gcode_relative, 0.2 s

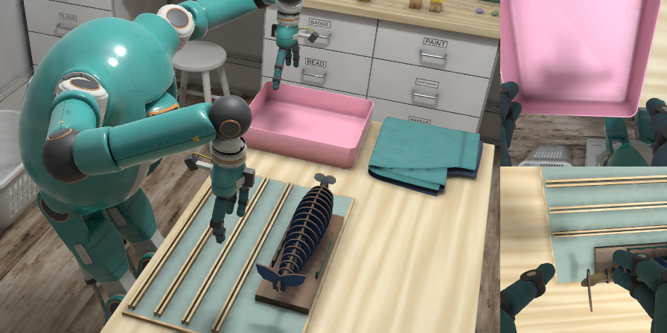R 481 -427 238, -2 7 -100, -1 100 7, 60, tips 0 -39 145, 12 38 147, -12 38 146. L 373 287 189, 1 0 -100, 0 -100 0, 126, tips 0 75 145, 12 -74 147, -12 -74 147. Base. Camera 830 -1384 1062, -25 78 -57, 94 33 4

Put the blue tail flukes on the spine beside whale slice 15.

M2
